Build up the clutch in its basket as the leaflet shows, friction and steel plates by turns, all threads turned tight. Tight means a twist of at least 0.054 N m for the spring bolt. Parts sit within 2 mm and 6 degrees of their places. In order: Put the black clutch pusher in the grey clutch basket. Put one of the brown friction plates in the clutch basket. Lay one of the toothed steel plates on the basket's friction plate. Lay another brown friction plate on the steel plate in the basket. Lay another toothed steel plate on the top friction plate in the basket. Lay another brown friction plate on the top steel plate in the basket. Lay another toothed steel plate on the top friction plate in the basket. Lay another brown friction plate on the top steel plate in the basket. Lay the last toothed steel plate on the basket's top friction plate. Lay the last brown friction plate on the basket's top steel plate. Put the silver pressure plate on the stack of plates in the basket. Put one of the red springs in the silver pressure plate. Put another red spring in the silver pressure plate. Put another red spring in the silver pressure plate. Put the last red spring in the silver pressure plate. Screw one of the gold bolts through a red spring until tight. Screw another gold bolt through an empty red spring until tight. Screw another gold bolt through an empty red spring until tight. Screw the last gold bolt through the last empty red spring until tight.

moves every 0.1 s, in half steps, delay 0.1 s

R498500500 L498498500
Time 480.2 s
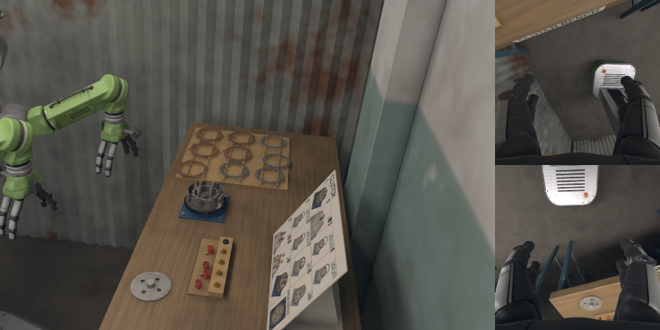C531 R369714515500600500540500591126t518426647i518574647m482574647r482426647e301674486 L409715596500600500460500408126t518574647i518426647m482426647r482574647e339675575

hold
Re500498500 Le502512502
R498498496 L498496498
R500498478 L498474498
R502498456 L502450500e512470503
R504500431e491506489 L531442509
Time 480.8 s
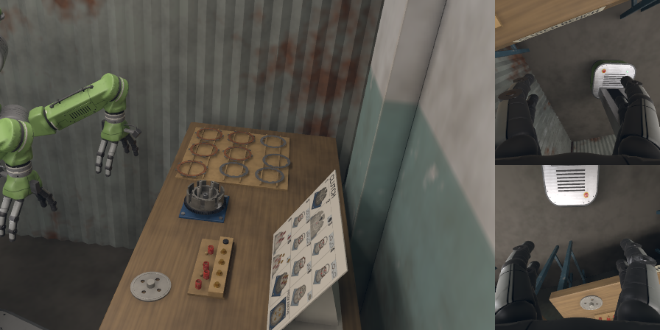C531 R369714513500600500540500592126t518426647i518574647m482574647r482426647e300674486 L410712596500600500460500408126t518574647i518426647m482426647r482574647e340675575

R509500413e493510489 L568446522
R512500401e495504488 L595466530
R515500392 L609486531
R515500392 L596496500
R513498391 L571496458
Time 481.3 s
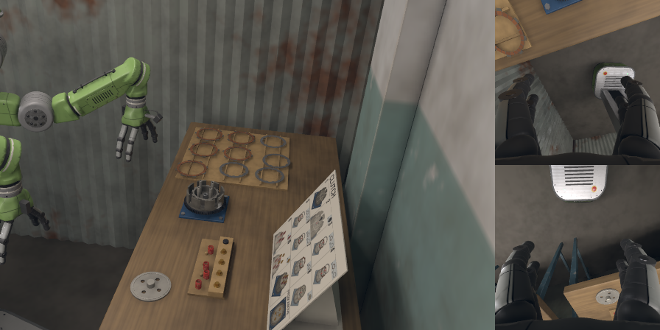C531 R372714490500600501540499592126t518426647i518574647m482574647r482426647e299675482 L428702601499600500460499408126t518574647i518426647m482426647r482574647e360666581

R509498389 L519496420
R507498391 L471496396
R506498401 L451500396
R505498417 L456506411
R507498441 L473520446
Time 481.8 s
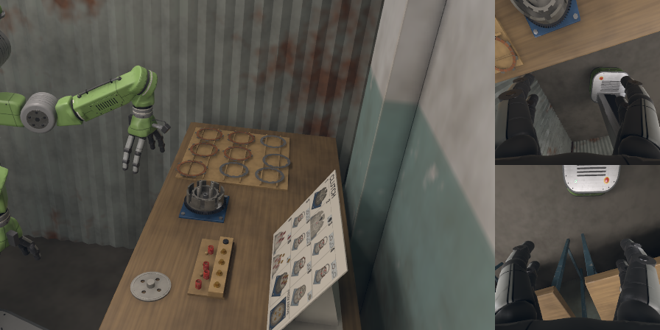C531 R375714462500600501540499592126t518426647i518574647m482574647r482426647e303673479 L432702582500600501460501408126t518574647i518426647m482426647r482574647e359665575

R507498459 L488532475
R504498480 L497526494e496520498
Le500512500
hold
R496498500
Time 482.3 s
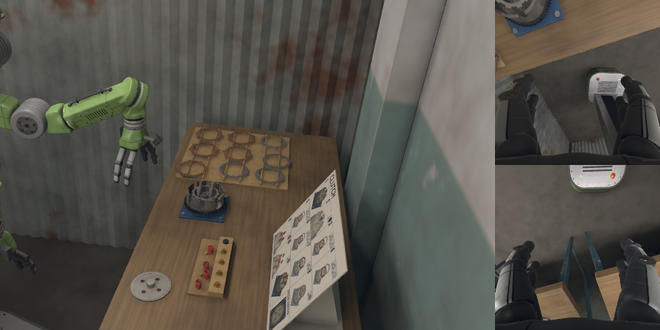C531 R377714452500600500540500592126t518426647i518574647m482574647r482426647e307672476 L429707574500600500460500408126t518574647i518426647m482426647r482574647e356669573

hold
hold
L498498500
R498500500
R496498500 L496498500
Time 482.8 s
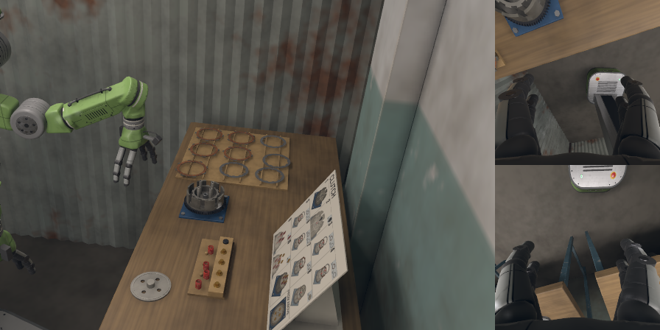C531 R377714452500600500540500592126t518426647i518574647m482574647r482426647e306672476 L429707574500600500460500408126t518574647i518426647m482426647r482574647e356669573

hold
hold
hold
B500501500
B502505501
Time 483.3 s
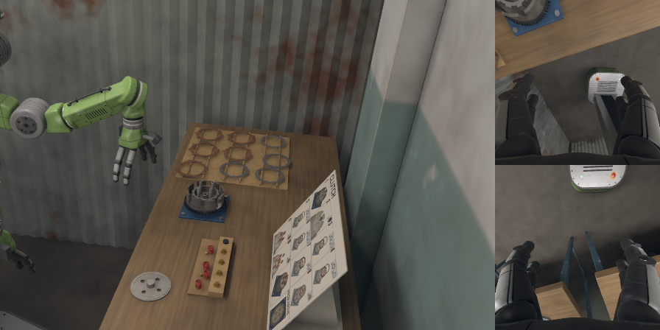C531 R376714452500600500540500591126t518426647i518574647m482574647r482426647e306672476 L428707574500600500460500408126t518574647i518426647m482426647r482574647e355668573

B504512503
B507518505
B509525506
B511531507
B513537509
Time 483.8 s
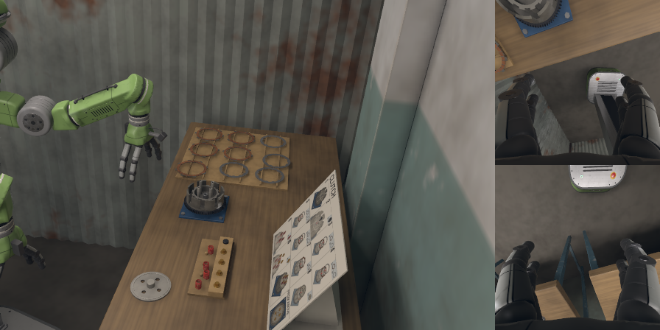C531 R382714458500600500539500592126t518426647i518574647m482574647r482426647e312672482 L433706581500600500461500408126t518574647i518426647m482426647r482574647e360669579

B515542511
B517547512
B518551512
B519555513
B520558514
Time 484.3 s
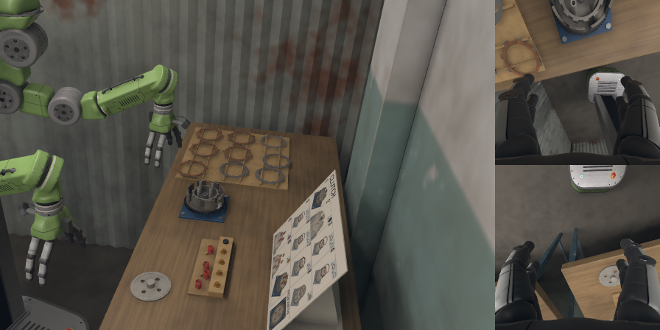C531 R402714480500600500536500593126t518426647i518574647m482574647r482426647e331672501 L448707605500600500465500406126t518574647i518426647m482426647r482574647e375669600

B522561515
B522563516
B522564516
B523566516
B523565516
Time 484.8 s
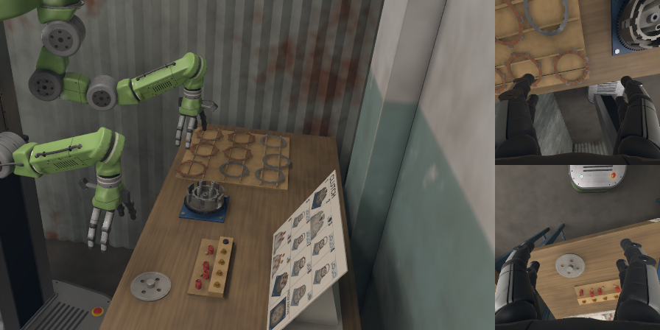C531 R429714512500600500530500595126t518426647i518574647m482574647r482426647e356672529 L467707639500600500470500405126t518574647i518426647m482426647r482574647e395668630

B523565516
B523563515
B522561515
B520559515
B519556514
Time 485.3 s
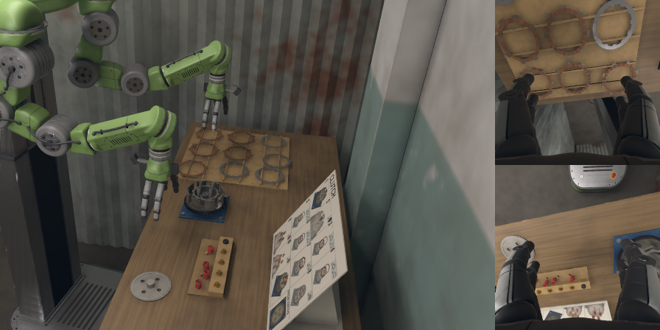C531 R455714548500600500525500597126t518426647i518574647m482574647r482426647e381672560 L486707677500600500476500403126t518574647i518426647m482426647r482574647e413668663

B518552512
B517547511
B515542510
B513537509
B511531508
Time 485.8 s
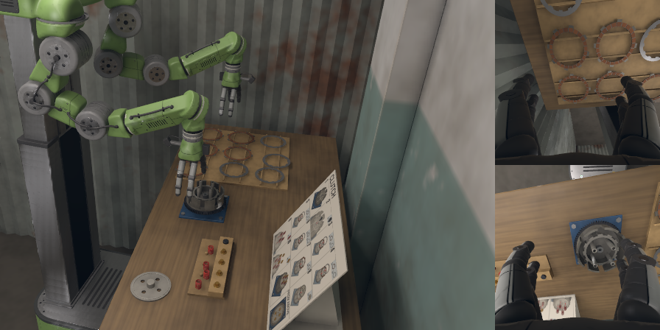C531 R473714577500600500520500598126t518426647i518574647m482574647r482426647e399672585 L498707707500600500480500402126t518574647i518426647m482426647r482574647e427668689

B510526507
B507519505
B504513503
B502506501
L496496494
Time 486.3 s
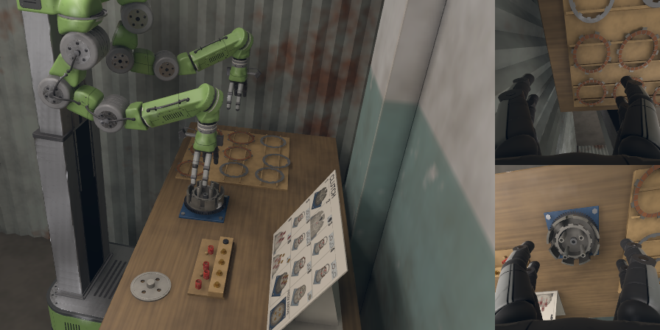C531 R481714590500600500518500598126t518426647i518574647m482574647r482426647e407672597 L504707721500600500482500402126t518574647i518426647m482426647r482574647e432668702

hold
hold
hold
hold
hold
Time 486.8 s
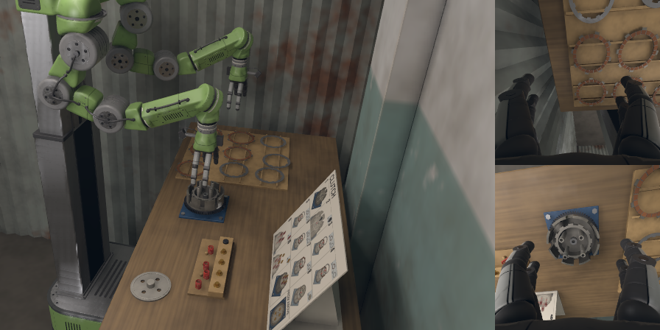C531 R481714590500600500518500598126t518426647i518574647m482574647r482426647e407672597 L503707720500600500482500402126t518574647i518426647m482426647r482574647e433668702

hold
hold
hold
hold
hold
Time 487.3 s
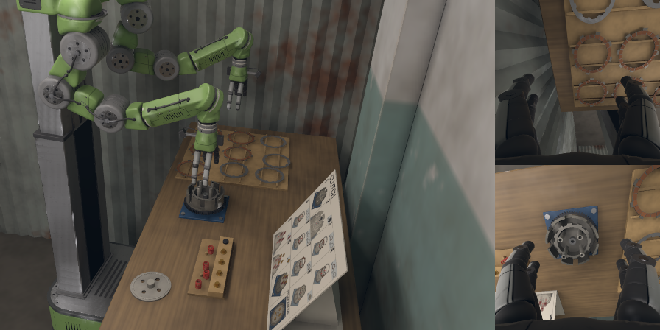C531 R481714590500600500518500598126t518426647i518574647m482574647r482426647e407672597 L504707721500600500482500402126t518574647i518426647m482426647r482574647e433668702

hold
hold
hold
R503498488500496500500t500504500i500496500m500496500r500504500 L504498478500514500500t500496500i500504500m500504500r500496500
R508498475500492498500t500509500i500491500m500491500r500509500e514508495 L510498455500532500500t500490500i500510500m500510500r500490500e504498496
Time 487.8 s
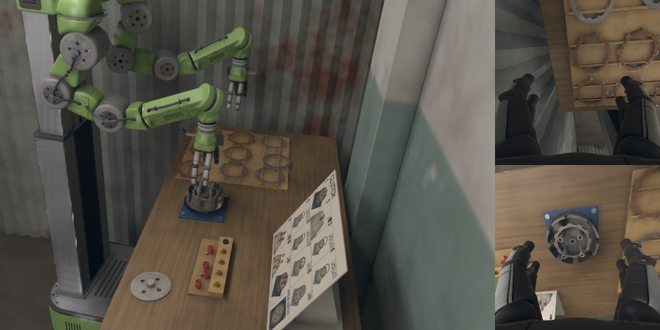C531 R481714590500600500518500598126t518426647i518574647m482574647r482426647e407672597 L504707721500600500481500402126t518574647i518426647m482426647r482574647e433668702

R513500465500488498500t500512500i500489500m500489500r500511500 L513498437500548500500t500495501i500506502m500506502r500494502
R517500458500486498500t500510500i500489500m500489500r500511500 L512498427500556500500t500488503i500519504m500519504r500481504
R520500452500482496500t500507500i500489500m500489500r500511500 L511498419500564500500t500499499i500502499m500502499r500498499
R523504446500480496500t500505500i500489500m500489500r500511500 L505500417500568500500t500500499
R523508442500480496500t500505500i500489500m500489500r500511500 L497498422498568500500t500502498i500495497m500495497r500505497
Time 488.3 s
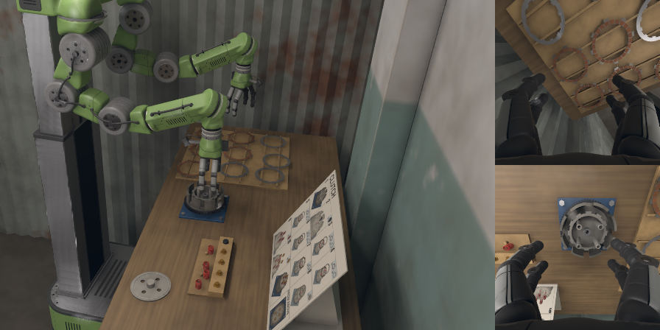C531 R487714579502600500504500600100t518441647i518557647m482557647r482443647e412673595 L507707702500600501437500423105t518562648i518441649m482441649r482559649e434669698

R525512440500480496500t500506500i500489500m500489500r500511500 L490498425498568500500t500492501i500512501m500512501r500488501
R525516440500478496500t500507500i500489496m500489496r500511496 L476500432498568500500t500499500i500499500m500499500r500501500
R525522442500478496500t500508500i500489491m500489491r500511491 L464500437498568500500
R523526444499480494500t500509499i500488485m500488485r500512485 L451500444498568500500t500504499
R521528444499480494500t500509495i500489487m500489487r500511487 L440500451500568500500i500497499m500497499r500503499
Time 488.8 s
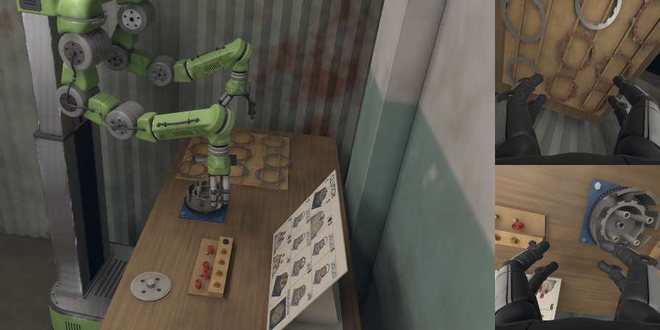C531 R494719563504600502485499599071t518452647i518539641m482539641r482461641e420673589 L502707683500600500403500476108t518563647i518438647m482438647r482562647e431671693

R521530446499480494500t500509492i500489492m500489492r500511492 L430504456500568502500
R521530446498480496500t500509489i500489497m500489497r500511497 L426510458498568502500
R521530446498480496500t500512488i500494499m500494499r500506499 L429524466498562502500
R522530448500482496500t500510492i500495500m500495500r500505500 L435536471500554502500
R520528454500484496500t500508496 L450538482500538502500e457516512
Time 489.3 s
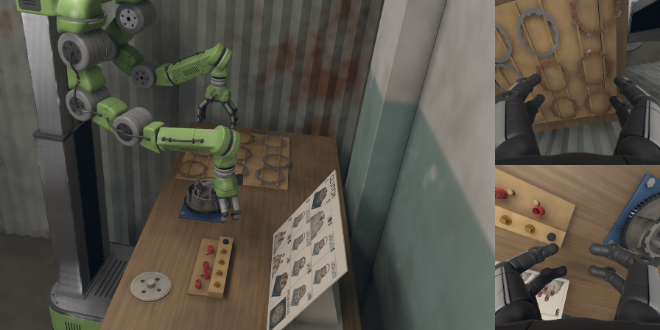C531 R500728549506600503466499594039t518469633i518524630m482524630r482476630e427674581 L484710672501600500407501536110t518563647i518437647m482437647r482563647e417675693

R519524460500484496500t500506499 L465534489498524502500
R513520467500486496500t500505499 L480520498498512502500
R510518475500490496500t500504500
R507516483 L498500502
R503512492500498498500t500501500
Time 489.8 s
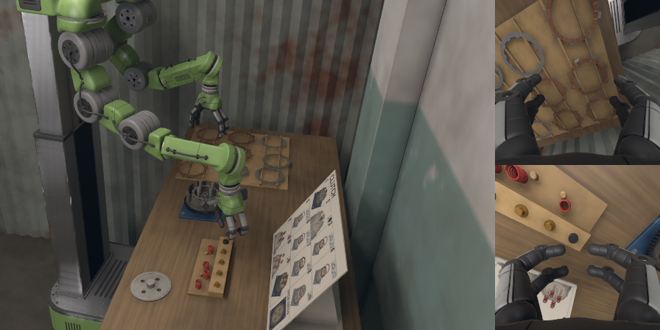C531 R505734539508600505455499589029t518477631i518522631m482522631r482478631e433673575 L478716670500600500414500551110t518563647i518437647m482437647r482563647e410678695

R500510498500498498500
R498508500
R498504502
R498502502
hold
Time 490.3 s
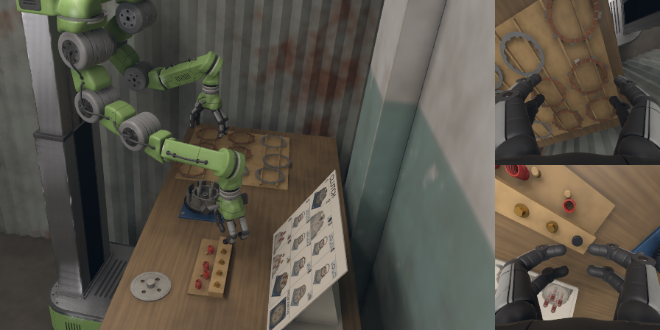C531 R505736538509600505454500589028t518478631i518522631m482522631r482478631e433674574 L478716670500600500414500550110t518563647i518437647m482437647r482563647e410678695

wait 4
R496498502 L498500502
hold
R498498502
hold
hold
R500512502
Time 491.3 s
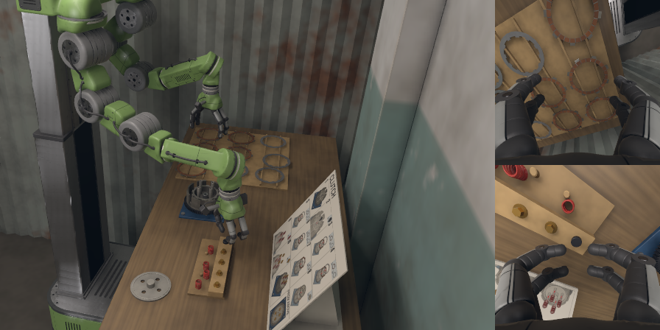C531 R505737538509600505454500589028t518478631i518522631m482522631r482478631e433674574 L478716670500600500414500550110t518563647i518437647m482437647r482563647e410678695

R502526504
R502528504
R500520502
R500510500
R498504500
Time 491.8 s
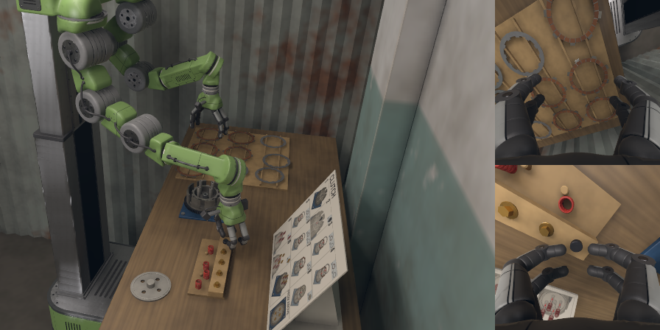C531 R506742539508600505454499589028t518478631i518522631m482522631r482478631e434675574 L478716670500600500414500550110t518563647i518437647m482437647r482563647e410678695

R498502502
hold
L498500502
hold
Rt500503500i500498500m500497500r500503500
Rt500505500i500495500m500495500r500505500
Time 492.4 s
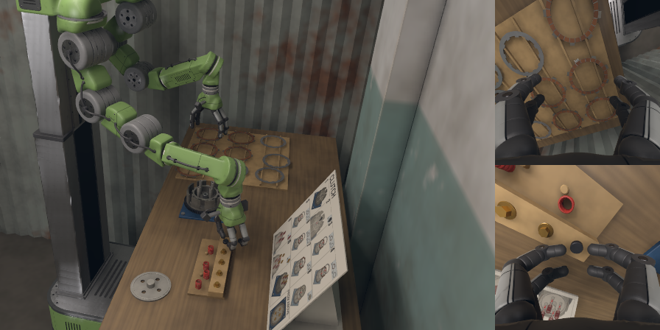C531 R506743539509600505454500589028t518478630i518521630m482522631r482478631e434676574 L478716670500600500414500550110t518563647i518437647m482437647r482563647e410679695

Rm500495500r500505500
Ri500496501m500495500r500505500
Rt500502501i500496501m500495500r500505500
Rt500502501i500496501m500495500r500505500
Rt500503500i500495500m500495500r500505500
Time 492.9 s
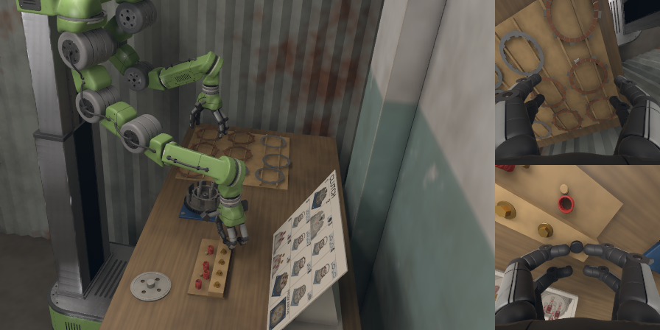C531 R506743539509600505454500589016t518483630i518515630m482515631r482485631e434676574 L478716670500600500414500550110t518563647i518437647m482437647r482563647e410679695

Rt500499500i500501500m500495500r500505500
Ri500501500m500495500r500505500
Rm500495500r500505500
Rm500495500r500505500
Rt500503499i500496498m500496497r500504497
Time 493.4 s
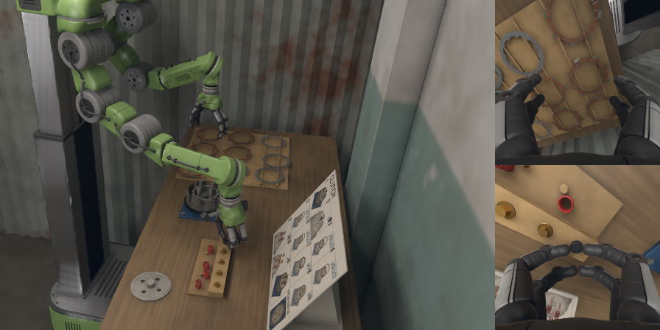C531 R506743539508600505454500589016t518483630i518515630m482508631r482492631e434676574 L478716670500600500414500550110t518563647i518437647m482437647r482563647e410679695

Rt500509496i500488494m500490492r500510492
Rt500513493i500482489m500484487r500516487
Rt500513493i500482489m500484488r500516488
R498496500t500514493i500480489m500482488r500518488
R498492500
R498486502i500479488
R498482502i500479486
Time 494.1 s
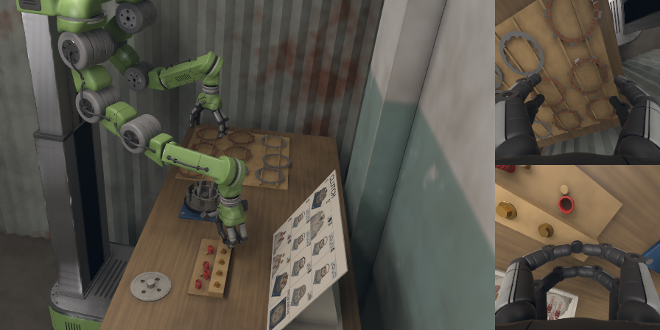C531 R506742539509600505454500589012t518486630i518514631m482506629r482494630e434676574 L478716670500600500414500550110t518563647i518437647m482437647r482563647e410679695

R498478502
R498474500
R498462502
R497450508500502500500
R488440529500510500500
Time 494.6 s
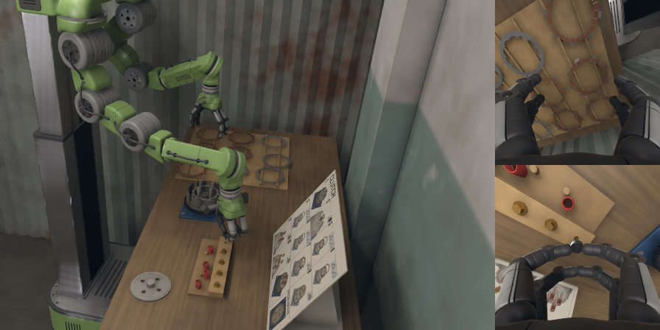C531 R506735539509599505455500589012t518486630i518514631m482506630r482494630e433674574 L478716670500600500414500550110t518563647i518437647m482437647r482563647e410679695

R480434552500518500500
R472434573500524502500
R466440589500528502500
R461460602500534502500e452504550
R459482606502536502500e448510551
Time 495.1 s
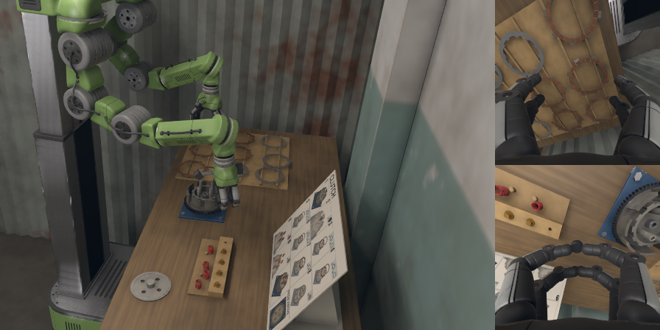C531 R499719556510599502473501596012t518486631i518514631m482506630r482494630e425673583 L478716670500600500414500550110t518563647i518437647m482437647r482563647e410678695

R459500608502536502500e448516547
R459514606502536502500
R462528596502532502500
R468540577502526502500
R480546548502516502500
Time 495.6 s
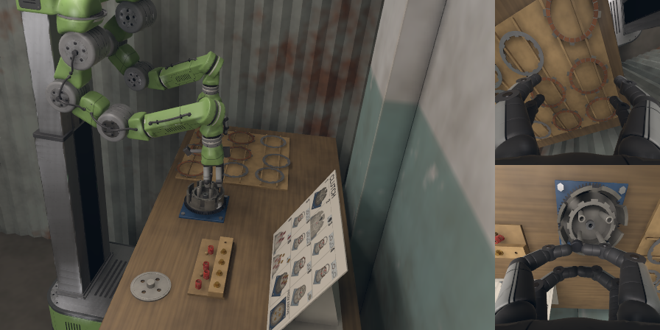C531 R489721582510599499505501600012t518486631i518514631m482506630r482494630e411679595 L478716670500600500414500550110t518563647i518437647m482437647r482563647e410678695

R490544521502508502500
R497532506
R498520502
R496510500
hold
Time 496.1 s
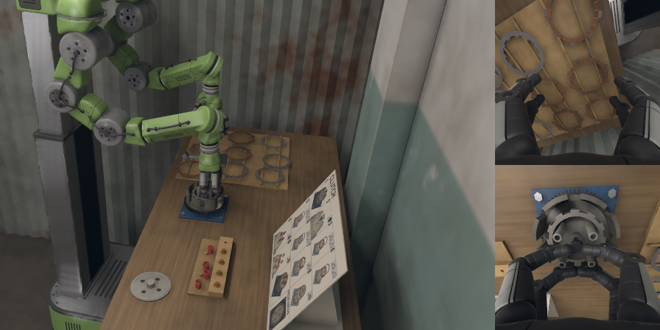C531 R488730587509600499510500599012t518486631i518514631m482506630r482494630e407684597 L479716670500600500414500550110t518563647i518437647m482437647r482563647e410678695

hold
hold
R500500500
hold
hold
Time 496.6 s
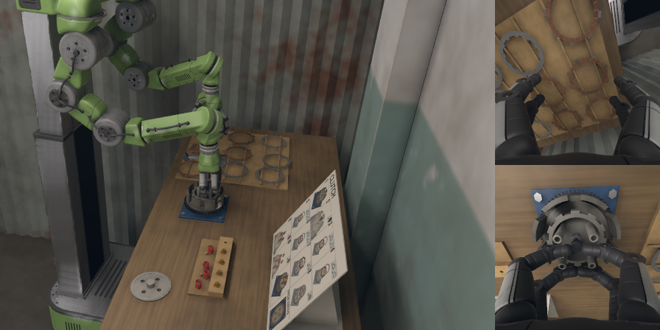C531 R487731587509600499510500599012t518486631i518514631m482506630r482494630e407684597 L478716670500600500414500550110t518563647i518437647m482437647r482563647e410678695

hold
hold
hold
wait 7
R496498500499500492500
R496498500501500486500
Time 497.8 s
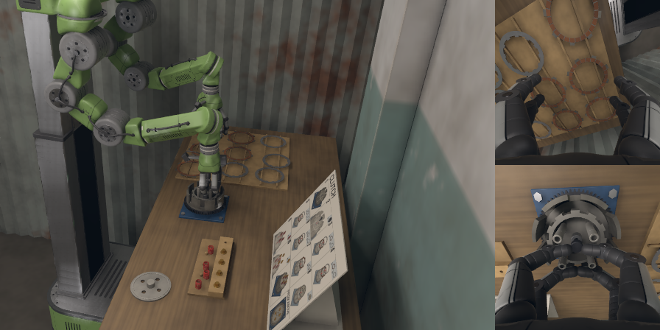C531 R487731587510600499510500599012t518486631i518514631m482506630r482494630e407684597 L478716670500600500414500550110t518563647i518437647m482437647r482563647e410678695

R496500500501500488500
R498502500
R498508500
R500508500
R498506500
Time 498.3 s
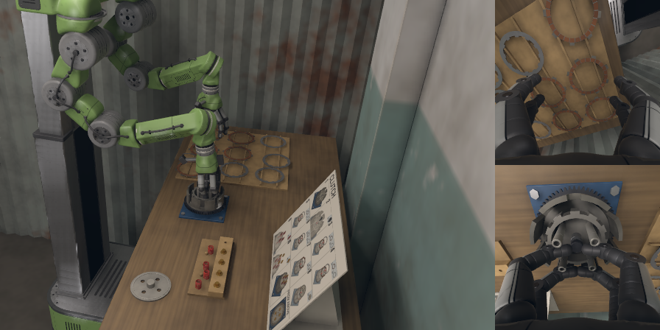C531 R487732587516599500510499599012t518486631i518514631m482506630r482494630e403686597 L478716670500600500414500550110t518563647i518437647m482437647r482563647e410678695

R498504500
hold
L496498500
hold
hold
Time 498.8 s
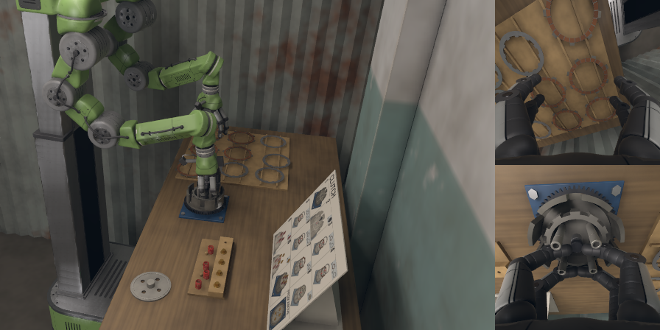C531 R487733587516599500510499599012t518486631i518514631m482506630r482494630e402686597 L478716670500600500414500550110t518563647i518437647m482437647r482563647e410678695

Rt500510494i500484490m500486491r500514491
Rt500504498i500494497m500495497r500505497
Rt500499500i500501500m500501500r500499500
Rt500498500
Rt500498500i500503500m500502500r500498500
Rt500496500i500505500m500507500r500493500
Rt500494500i500508500m500512500r500488500
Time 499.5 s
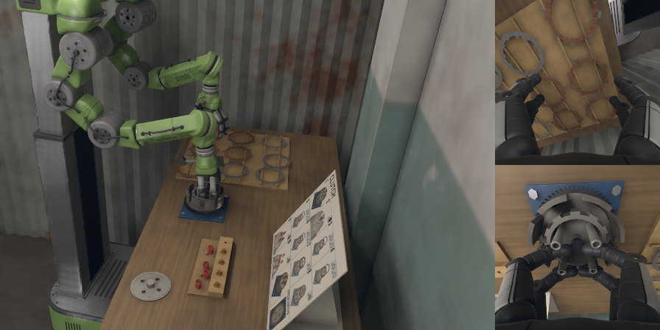C531 R487733587516599500510499599014t518484631i518515631m482507630r482493630e402686597 L478716670500600500414500550110t518563647i518437647m482437647r482563647e410678695

Rt500496500i500505500
Ri500502500
Rm500503501
Rt500501500
hold
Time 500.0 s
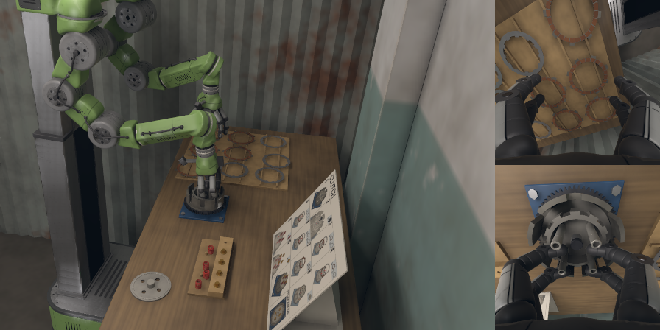C531 R487733587516599500510499599025t518480631i518520631m482519631r482481630e402686597 L478716670500600500414500550110t518563647i518437647m482437647r482563647e410678695

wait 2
R498472500 L495506492t500505500i500495500m500495500r500505500
R500446496 L490512483t500508500i500492500m500492500r500508500
R511438469e510488497 L488516475e496500500
R525448438500500504500 L485518471
R538464410501500506500 L483524465
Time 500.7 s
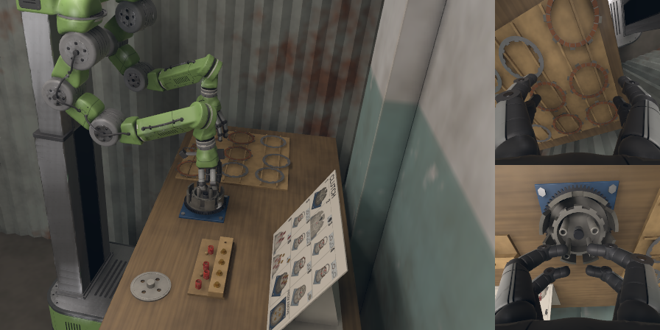C531 R488724584517599499510499599024t518480631i518520631m482519631r482481630e405684596 L477719667500600500414500550125t518571647i518429647m482429647r482571647e409679695

R545478394501500506500 L482528459
R547484388e570462452 L482530453500500500500
R542484386498500502500e568460448 L480532452
R524486385498500504500e554464445 L478530456
R502488383498500504500e539470444 L479528462
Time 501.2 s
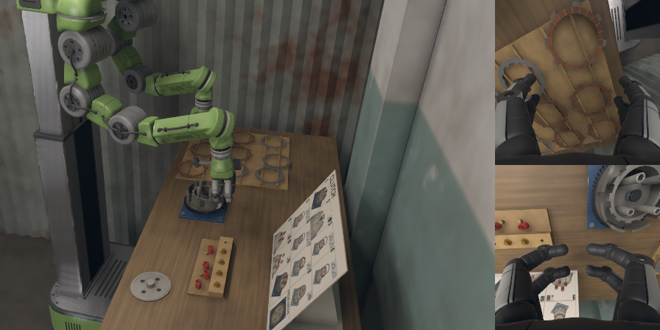C531 R500718557512599501510498599024t518480631i518520631m482519631r482481630e423675585 L473726655500600501414499550126t518571647i518429647m482429647r482571647e409682695

R470488390498500504500e512478451 L483524465
R439492399498500504500e487486461 L485522469
R420498409498502504500 L486518477
R412498415496502504500 L491516485
R409500420499500506500 L493514493
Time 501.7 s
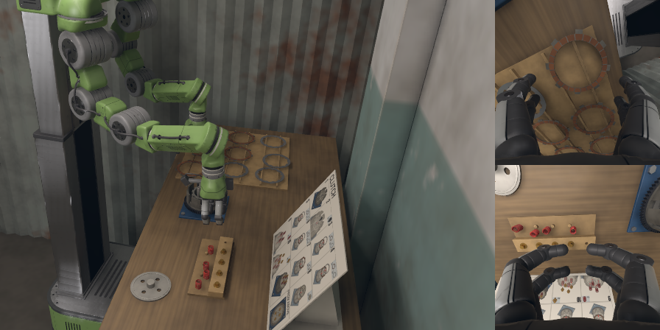C531 R491716528508600501510498599024t518480631i518520631m482519631r482481630e425669573 L469733646500600500413499550126t518571647i518429647m482429647r482571647e410684694

R411498417499500506500 L496512496
R411500417499500506500 L498508500
R411498419499500506500 L500506500
R415496425499500506500 L500504502
R426496434 L498502502
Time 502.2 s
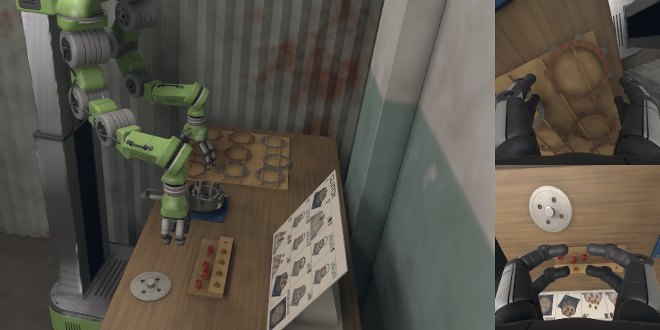C531 R467716505503600500510499599024t518480631i518520631m482519631r482481630e418667565 L468736645500600500414500550126t518571647i518429647m482429647r482571647e410686694

R441498449498500504500
R459498465 L498502504
R479498484
hold
hold
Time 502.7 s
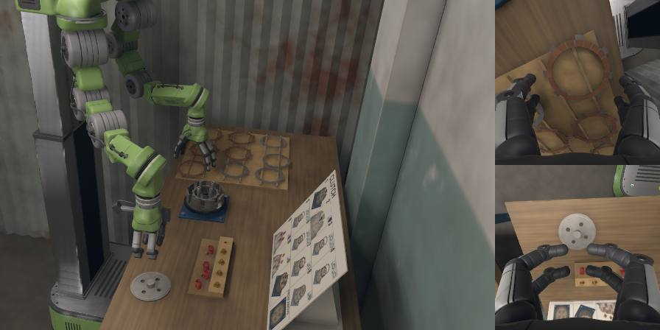C531 R453716492501600500510500599024t518480631i518520631m482519631r482481630e414665558 L468737645500600500414500550126t518571647i518429647m482429647r482571647e410686694

hold
hold
Rt500499500m500501500r500499501 L498498500
Rt500494506i500506506m500507506r500493507
R498498502t500479514i500522515m500523515r500477515
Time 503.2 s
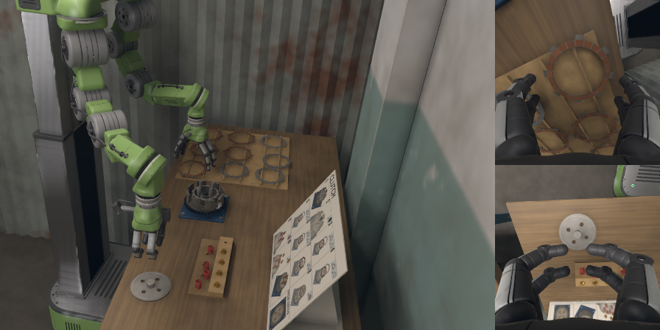C531 R453716492500600500510500599025t518480631i518520631m482520631r482480631e414665558 L468737645500600500414500550126t518571647i518429647m482429647r482571647e410686694

Rt500460516i500541516m500542516r500458516
Rt500456509i500546509m500546509r500454509
Rt500469502
Rt500484498i500516498r500484498
Rm500505499
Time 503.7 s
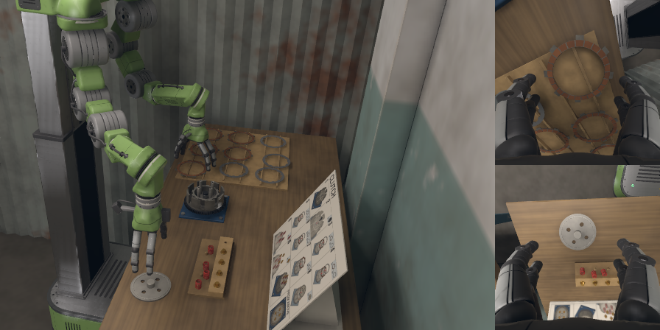C531 R453716492500600500510500599125t518430647i518571647m482571647r482429647e414665558 L468737645500600500414500550126t518571647i518429647m482429647r482571647e410686694

hold
Rt500505501i500498500m500498500r500503500 L498502502
Rt500513500i500492500m500492500r500509500 L496514504
Rt500513500i500488500m500489500r500512500 L497526506500498500500
Rt500509499i500489499m500490499r500511499 L496526504
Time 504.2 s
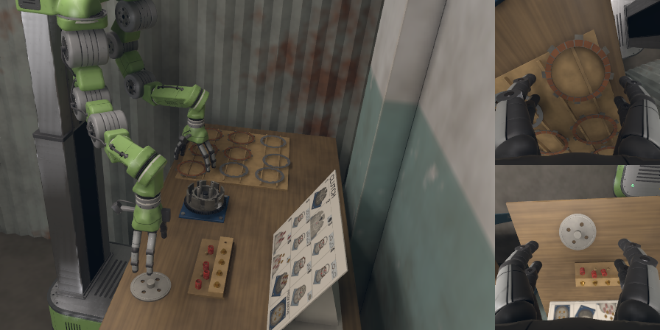C531 R453716492500600500510500599116t518436647i518568647m482568647r482433647e414665558 L468739645500600500414500550126t518571647i518429647m482429647r482571647e410686694

Rt500505500i500489500m500490500r500511500 L496520502
Rt500504500i500489500m500489500r500511500 L498512502
Rt500504500i500488500m500489500r500512500 L498508502
Rt500505500i500489500m500489500r500512500
Rt500507500i500489500m500489500r500512500
